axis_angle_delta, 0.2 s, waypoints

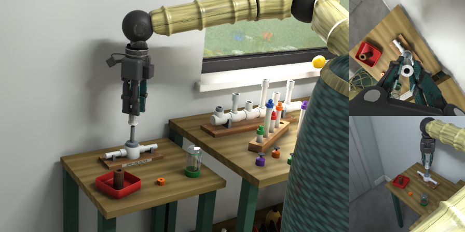R 778 8 169, 0 0 -100, 47 -88 0, 25. Camera -259 755 646, 70 -61 -36, -63 -77 7

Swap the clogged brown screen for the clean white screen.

position: -0.1 0.0 -1.2; rotation: 0.23 -0.97 0.12 0.1; gripper: 2.0
